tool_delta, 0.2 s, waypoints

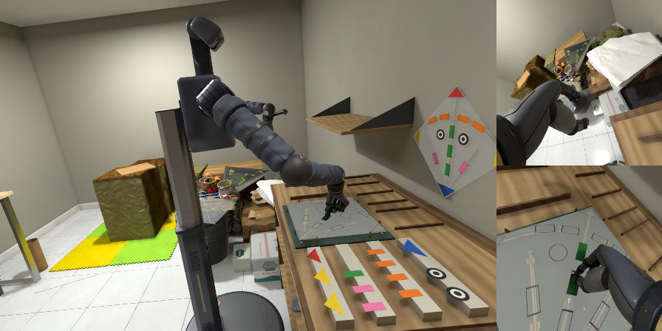R 294 531 988, -39 92 8, 77 28 56, 0, tips 15 41 124, 16 53 126, 6 44 67, -10 41 60, -21 40 54. L 102 284 1527, 0 100 0, 19 0 -98, 33, tips 15 -23 125, 24 -71 126, 6 -71 125, -10 -40 66, -21 -39 59. Base. Camera 1427, -3 27 96, 99 11 0

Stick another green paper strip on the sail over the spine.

R499499502477504492500t501501499i500498499m500500503r500499502l500499501 L500500500500500500501t500500500i500500500m500500500r500500500l500500500 B500500500
